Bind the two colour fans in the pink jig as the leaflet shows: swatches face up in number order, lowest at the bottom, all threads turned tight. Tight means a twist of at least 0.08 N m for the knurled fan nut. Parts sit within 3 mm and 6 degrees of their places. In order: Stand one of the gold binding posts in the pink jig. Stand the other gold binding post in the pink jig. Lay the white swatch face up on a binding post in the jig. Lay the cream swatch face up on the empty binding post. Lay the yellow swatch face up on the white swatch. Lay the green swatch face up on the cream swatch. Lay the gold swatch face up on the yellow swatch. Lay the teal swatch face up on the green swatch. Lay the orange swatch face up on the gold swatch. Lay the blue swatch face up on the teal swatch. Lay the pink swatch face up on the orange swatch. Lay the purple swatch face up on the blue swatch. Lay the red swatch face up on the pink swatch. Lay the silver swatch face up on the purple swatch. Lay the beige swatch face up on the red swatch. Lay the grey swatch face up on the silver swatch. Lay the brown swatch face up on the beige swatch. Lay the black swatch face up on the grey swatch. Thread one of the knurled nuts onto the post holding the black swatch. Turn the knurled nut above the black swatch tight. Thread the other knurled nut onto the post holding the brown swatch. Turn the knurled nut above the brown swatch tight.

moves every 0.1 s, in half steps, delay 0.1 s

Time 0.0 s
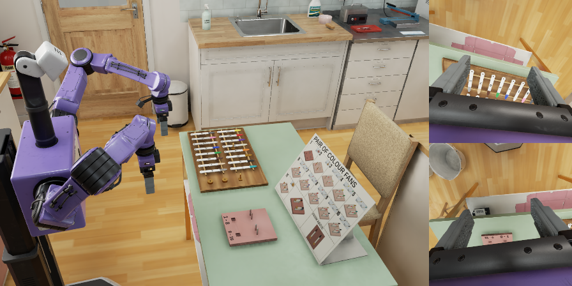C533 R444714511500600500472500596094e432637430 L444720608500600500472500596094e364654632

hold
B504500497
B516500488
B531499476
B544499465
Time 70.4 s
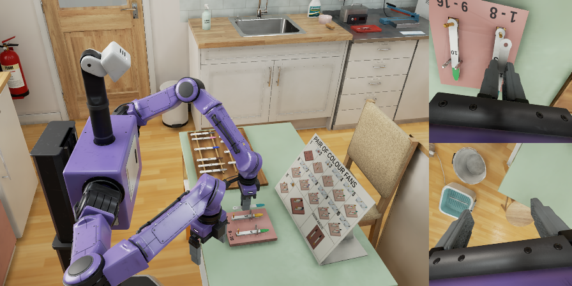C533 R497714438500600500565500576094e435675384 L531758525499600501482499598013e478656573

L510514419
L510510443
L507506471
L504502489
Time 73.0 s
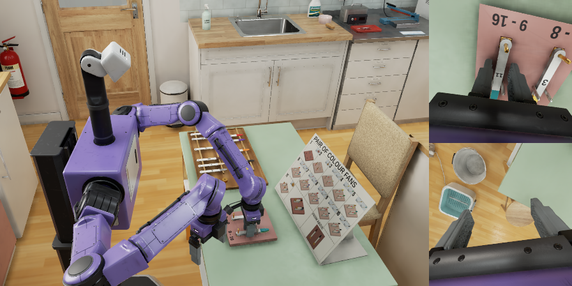C533 R497714438500600500565500576094e435675384 L533768506500600500481500598028e481670556

L497434550
L491444584
L490466614e487444587
L490486626e488458593
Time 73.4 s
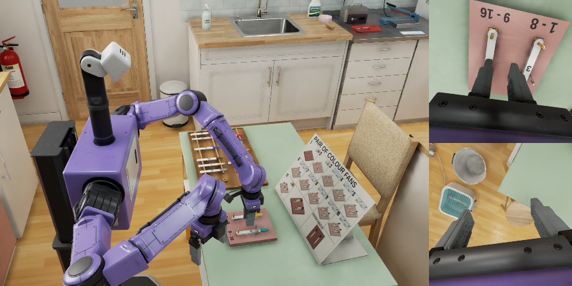C533 R497714437500600500565500576094e435675384 L533758514500600500481500598028e479661563

L489500632e486470593
L489502632e483476588
L489502632e479480588
L489502632e475484587
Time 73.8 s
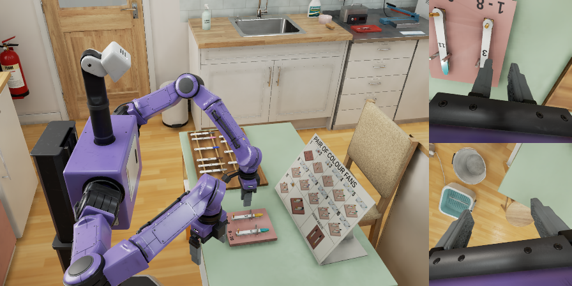C533 R497714438500600500565500576094e435675384 L531757540500600499481501598028e476653584

L487504634e473490585
L489504632e469494582
L489504632e468498580
L489502630502502500500e464502577
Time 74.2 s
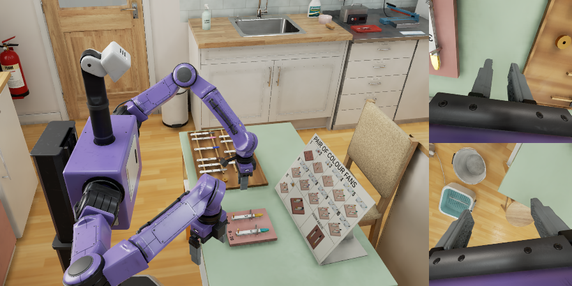C533 R497714438500600500565500576094e435675384 L529757565500600499481501598028e470651600

L488502630e463506575
L489502632e461510572
L489504632e459514570
L489504630e460518566
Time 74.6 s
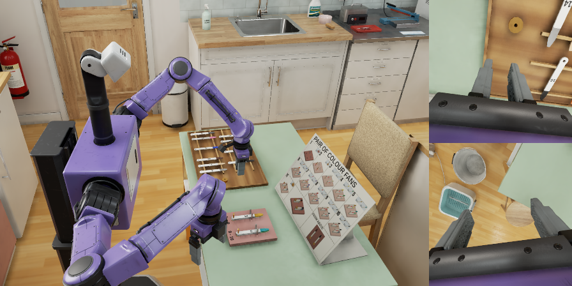C533 R497714438500600500565500576094e435675384 L527757589500600500482500598028e463653614

L489502630e461522560
L489502630e460524556
L489502630
L490504628
